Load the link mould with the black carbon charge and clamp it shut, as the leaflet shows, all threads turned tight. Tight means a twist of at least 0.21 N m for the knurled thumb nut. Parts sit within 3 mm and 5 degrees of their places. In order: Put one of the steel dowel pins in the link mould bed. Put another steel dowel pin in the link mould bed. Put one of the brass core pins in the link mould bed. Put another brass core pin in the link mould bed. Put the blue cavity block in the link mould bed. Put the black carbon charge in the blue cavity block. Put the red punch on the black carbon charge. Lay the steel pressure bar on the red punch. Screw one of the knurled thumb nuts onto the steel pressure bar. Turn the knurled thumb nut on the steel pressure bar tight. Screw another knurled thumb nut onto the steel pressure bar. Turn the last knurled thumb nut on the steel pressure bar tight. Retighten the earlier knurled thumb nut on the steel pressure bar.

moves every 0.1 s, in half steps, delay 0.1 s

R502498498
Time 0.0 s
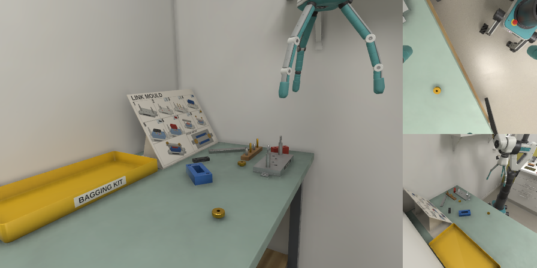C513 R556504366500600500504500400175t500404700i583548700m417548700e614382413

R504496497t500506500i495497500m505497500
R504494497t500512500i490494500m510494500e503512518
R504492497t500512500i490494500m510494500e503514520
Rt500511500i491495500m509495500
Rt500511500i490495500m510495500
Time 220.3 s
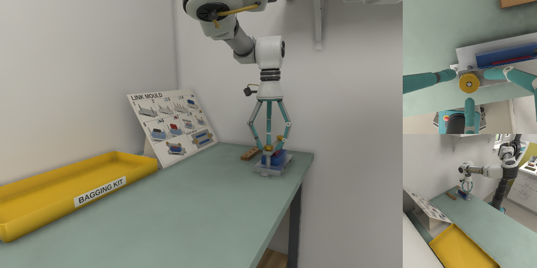C513 R553552436501600500596499527046t500471700i525515700m474515700e508457362

hold
hold
R500498500500502502500t500505500i495497500m505498500
hold
R500498500500504502500t500505500i495497500m504498500
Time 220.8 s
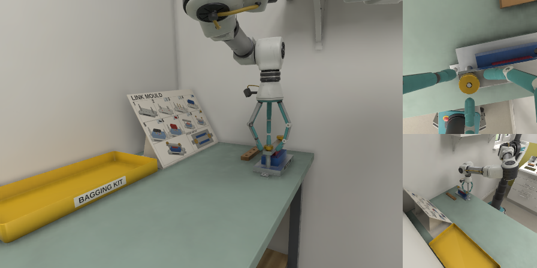C513 R553552436500600500596500527044t500472700i524514700m475514700e508457362

R502498500500504502500t500505500i495497500m504497500
R502498500500504502500t500505500i495497500m504497500
R504498499500504500500t500505500i495497500m504497500
R504498499500504500500t500505500i499499500m504498500
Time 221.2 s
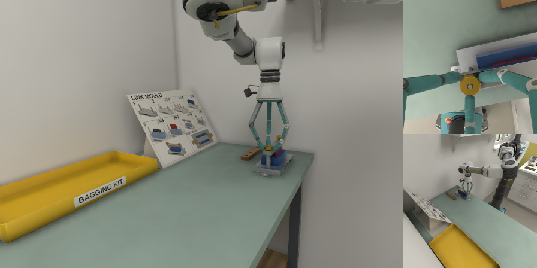C513 R552552436499600500597501525029t500479699i518510700m481511700e508457362

R504498499500504500500t500501500i498499499m502499500
R504498499500504500500t500511496i484491494m515492495
R504498499500504500500t500522492i471483487m527484488
R504498499500504500500t500521492
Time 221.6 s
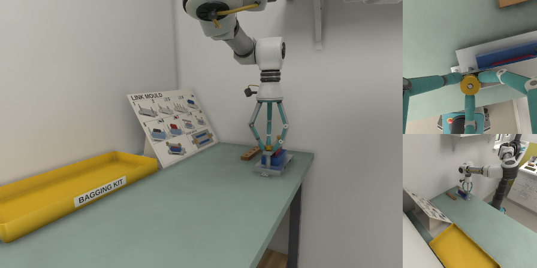C513 R553552436500600500597500522024t500482699i516509700m483510700e508457362

R504496499500504500500i473485488
R504496499500508500500
R504496499500512500500
R504496499500520500500
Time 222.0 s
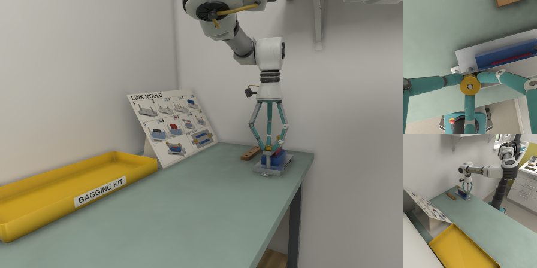C513 R553552436500600500598500519023t500483699i516509699m484510699e508457362

R504496499500528500500
R504496499500534500500
R504496499500538500500t500523492i468484486m528481487
R504496499500538502500t500525490i464483483m531479484e501504506
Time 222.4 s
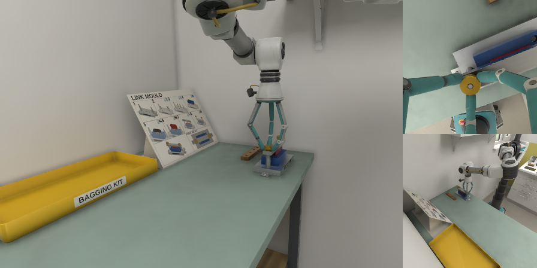C513 R553552436500600500600500505023t500483699i517508699m485511699e508456362

R504496501500538502500t500528488i460481480m534476481
R504496499500538500500m533476482
R504496499500538500500i460482481
R504496499500538500500t500528489
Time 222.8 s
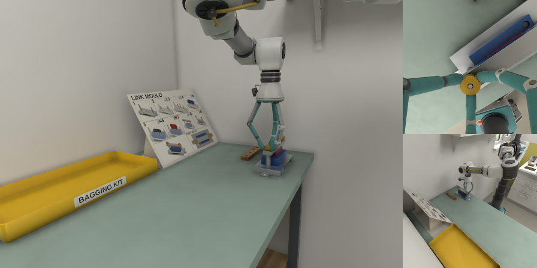C513 R553552436499600500598501482022t500483698i516508699m485510699e508456363

R504496499500536500500
R504496499500528500500
R504498499500490500500i459484480m532474482
hold
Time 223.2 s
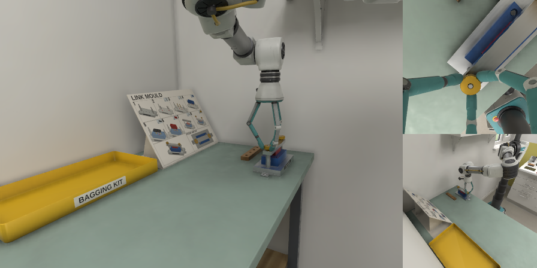C513 R552552436500600500593500462022t500483698i517507699m486511699e508455363

hold
hold
hold
R504496499500510502500
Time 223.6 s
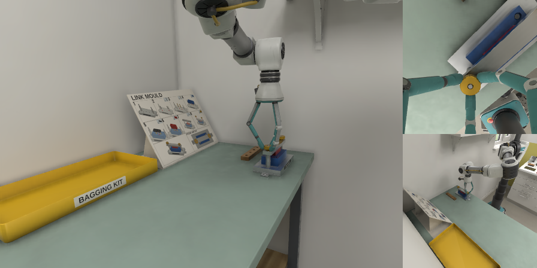C513 R552552436500600500596500470022t500483698i516508699m485510699e508455363

R504496499500518502500
R504496499500524500500i459484480m532474481
R504498499500522500500
R504498499500516500500
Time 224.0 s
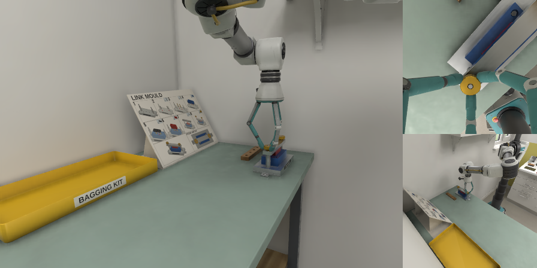C513 R552552436500600500593501463022t500483698i516508699m485510699e508455363

hold
Ri459486481m531472482
hold
hold
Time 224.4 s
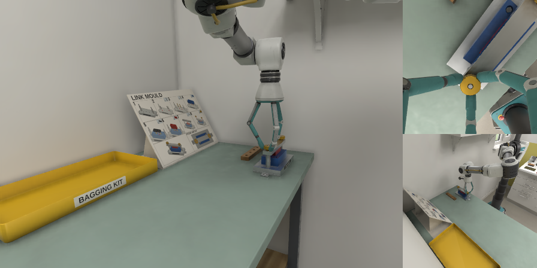C513 R552552436500600500590500457022t500483698i516508699m485510699e508455363

R504496499500508500500t501527489i458486480
R504496499500514500500
R504496499500518500500
R504496499500518502500
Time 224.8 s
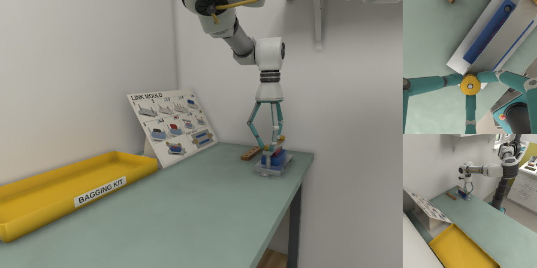C513 R553552436500600500589500454022t500483698i516508699m485510699e508454363

hold
Ri458487481m530471482
R504498499500504500500
hold
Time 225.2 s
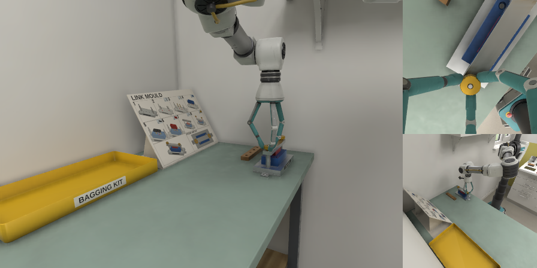C513 R552552436499600501585501448022t500483698i516508699m485510699e508454363

Rt501527489i457487480m530470481
Rt501521493i468487487m525480488
R504496499500500500500t500507498i488497497m508492497
R504496499500494500500t500499500i500501500m499500500
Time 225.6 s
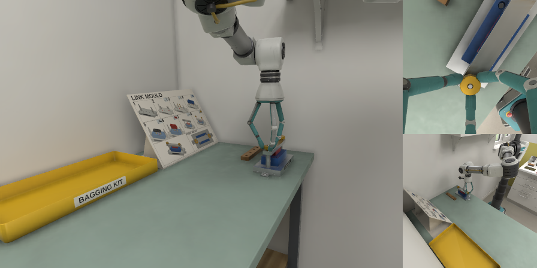C513 R553552436500600501585500448022t500483698i516508699m485510699e508454363

R504496499500466500500t500499500i501501500m499500500
R504494499498436500500t500499500i501502500m498501500
R504494499498414502500t500499500i501501500m498501500
R504494499500404502500t500498500i502501500m498502500
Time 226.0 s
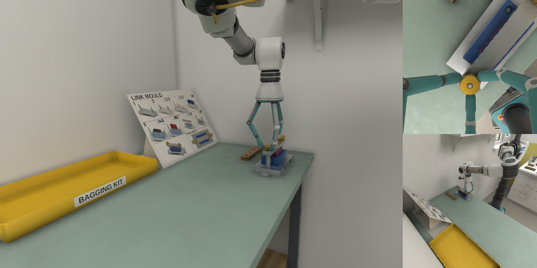C513 R553552436500600500593500463028t500480699i518509700m483511699e508455363

R502496500500402502500t500498500
R502496500500406500500
R502498500500434500500i502502500m498500500e500518498
R504498499500466500500t500499500
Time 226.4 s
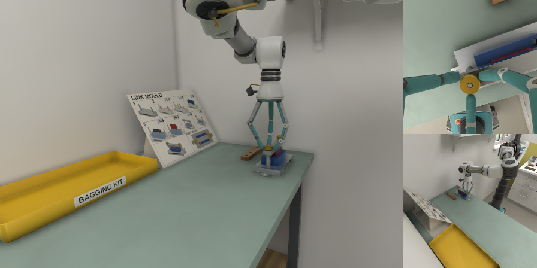C513 R553551436499600500598501520032t500478699i520510700m481513699e508456362

Rt500498501
Rm499500500
hold
Rt500503500i497499500m502498500
R502500500t500506500i495498500m504497500
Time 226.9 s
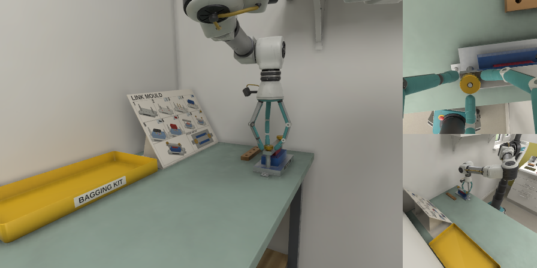C513 R553551436500600500594500534036t500476700i522512700m479513699e508458362

R502500502500502500500
R502500502500504500500t500505500i495497500m504497500
Rt500501500i499499500m500499500
R504500499500504500500t500512496i486492495m514492495
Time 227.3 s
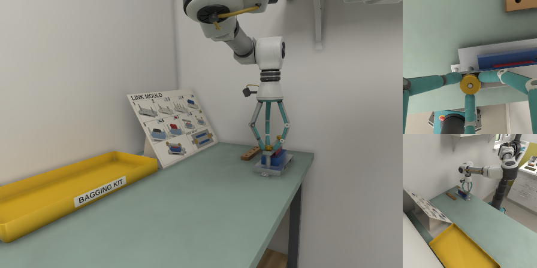C513 R553552436500600500594500533028t500480700i518510700m482510700e508458362

R504500499500504500500t500523491i472484488m528484488
R504498499500504500500t500531487i463479481m538479481
R504498499500506500500
R504496501500508500500i463480481
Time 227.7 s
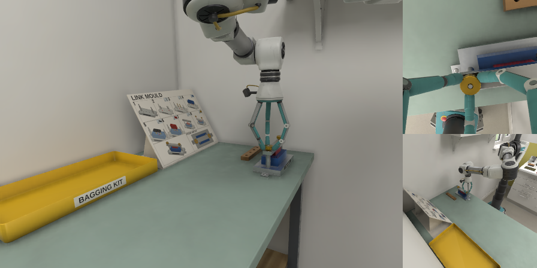C513 R552552436500600500595500531023t500483698i516508699m483509699e508458362

R506496499500512500500t500528489
R506496499500518500500i463481482
R506496499500524500500
R506496501500530500500i462483482
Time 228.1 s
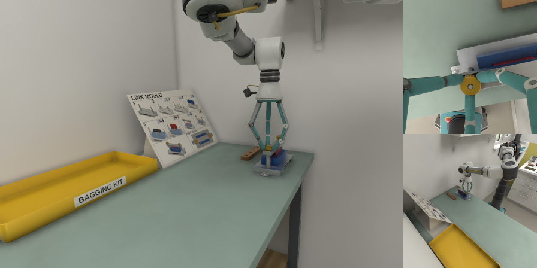C513 R552552436500600500597500524023t500484698i517507699m484510699e508458362

R506496501500530500500i461484482m535477482
hold
R504496501502510500500i459487482m534475482
hold
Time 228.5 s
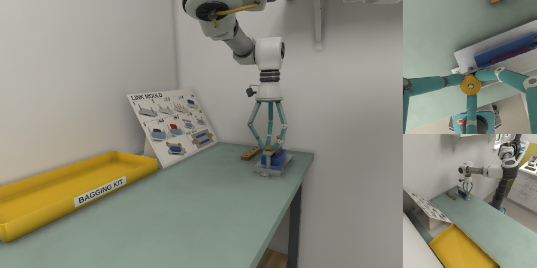C513 R552552436500600500600500509023t500484698i518505699m486512699e508457362

Rt500527489i459489481m533473481
hold
R506496501500504500500i458490481m533472481
R506496499500512500500
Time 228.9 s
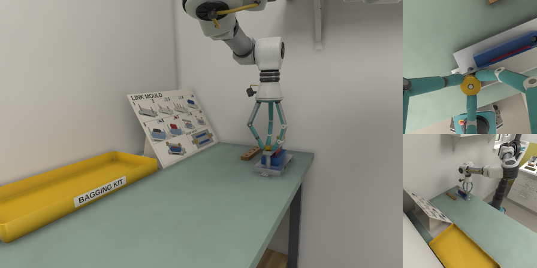C513 R552552436500600500600500508022t500484698i517506699m485512699e508457362

R506496499500522500500i457492481m533471481
R506496499500528500500
R506496499500528502500
R504496499500520500500m531470481
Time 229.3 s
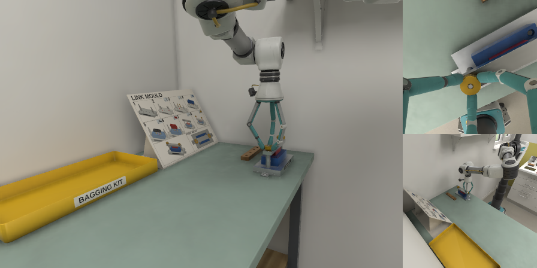C513 R552552436500600500600500496022t500484698i516508699m486512699e508456362

R506496499500512500500
hold
Rm530468481
hold
Rt500521493i468492487m524475487
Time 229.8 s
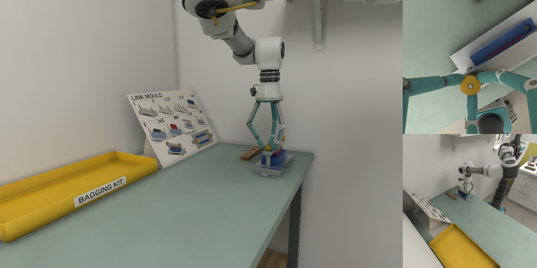C513 R552552436500600500599500490022t500483698i516508699m486512699e508456362

R504496499t500507498i489497497m508491497
Rt500499500i501500500m500501500
R504496499i501501500m499501500
Rt500499500i501502500m498501500
Rt500499500i501502500m498501500
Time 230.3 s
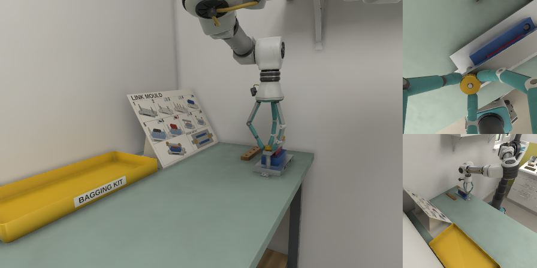C513 R553552436500600500599500489027t500481699i518508699m485514699e508456362

Rt500495500i505504500m495502500
Rt500487500i509506500m489503500
Rt500482500i513508500m485505500
Rt500484500i513508500m485506500
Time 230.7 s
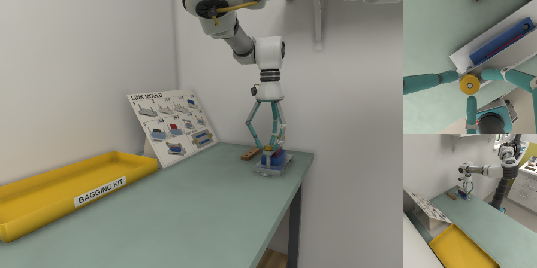C513 R553551436500600500599500489044t500471699i525514699m477516699e508456362

hold
Rt500497501m495502500
hold
hold
hold
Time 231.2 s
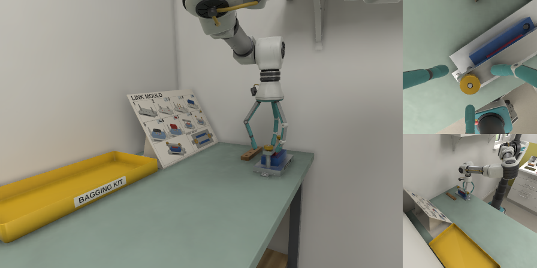C513 R553552436500600500599500489069t500459700i536520699m464521699e508456362

hold
R504494499
R504480499
R504460499500500502500
R508434490507500505500
R515414481514500510500
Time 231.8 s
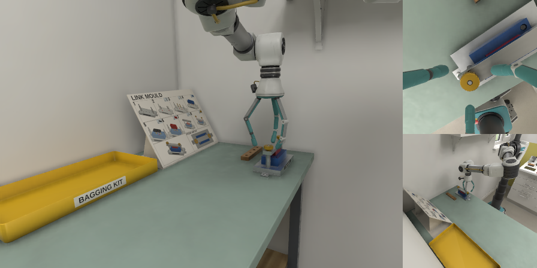C513 R553548436500600501599500489069t500459700i536520699m464521699e508455362

R528416461519500513500
R537428445521500515500e503482447
R539452446516500511500
R533470456512500508500
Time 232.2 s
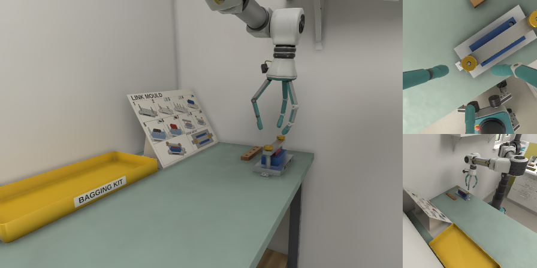C513 R557534430492599512599509489069t500459700i536520699m464521699e508450354

R520486474
hold
hold
hold
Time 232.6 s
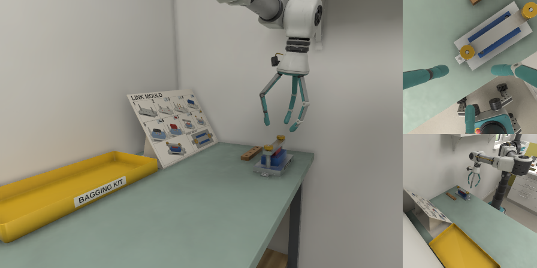C513 R559532426490598515599512490069t500459700i536520699m464521699e508449349

R504498499
hold
hold
hold
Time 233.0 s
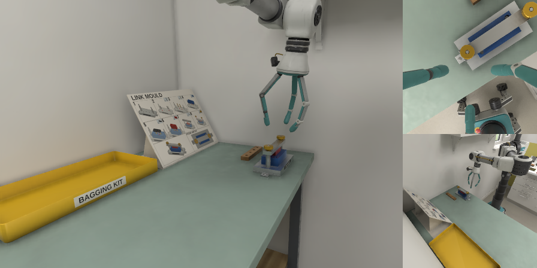C513 R559532426490598515599512490069t500459700i536520699m464521699e508449349

hold
hold
hold
hold
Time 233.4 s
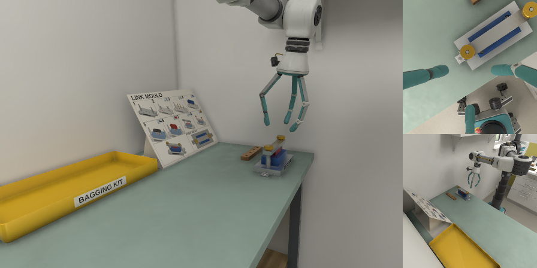C513 R559532426490598515599512490069t500459700i536520699m464521699e508449349

done
